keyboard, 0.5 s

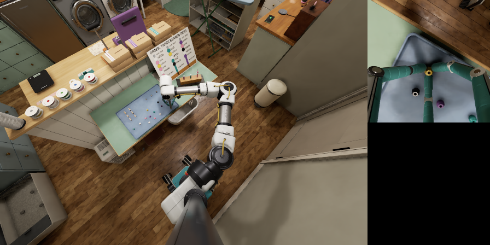R -112 935 507, 0 100 0, -74 0 -68, 11, tips 0 -12 199, 10 6 199, -11 6 199. Base. Camera 950, 0 93 36, 100 0 0

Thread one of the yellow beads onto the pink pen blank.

> d13 r42 w16 x11
